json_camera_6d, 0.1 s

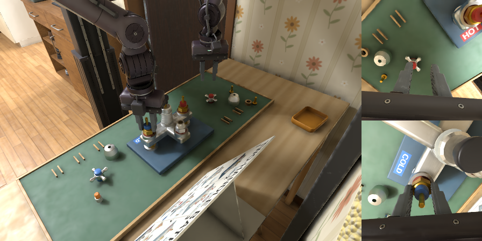R -98 17 691, 3 75 66, 98 11 -18, 29. L 95 -152 803, 3 75 66, -100 3 2, 28. Base. Camera 580, -4 -75 -66
{"right": {"position": [-0.098, 0.017, 0.691], "rotation": [0.211, -0.650, 0.730, 0.977, 0.113, -0.181], "gripper": 0.029}, "left": {"position": [0.095, -0.152, 0.803], "rotation": [-0.001, 0.661, -0.751, -0.999, 0.025, 0.023], "gripper": 0.028}, "base": [0.000, 0.000, 0.000]}

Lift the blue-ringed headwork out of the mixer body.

{"right": {"position": [-0.098, 0.018, 0.693], "rotation": [0.009, -0.663, 0.749, 0.999, -0.018, -0.028], "gripper": 0.041}, "left": {"position": [0.096, -0.152, 0.803], "rotation": [-0.001, 0.661, -0.751, -0.999, 0.025, 0.023], "gripper": 0.028}, "base": [0.000, 0.000, 0.000]}
